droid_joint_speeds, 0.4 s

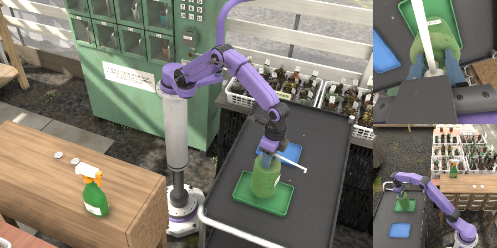R joints -4 -12 42 68 0 70 -18, 590 139 1038, 0 0 -100, 55 -83 0, 35. Camera 1276 -399 1965, -70 25 -67, 35 94 -1

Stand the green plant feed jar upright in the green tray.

[0.00, -0.01, 0.09, 0.09, 0.00, -0.18, 0.02, 0.73]
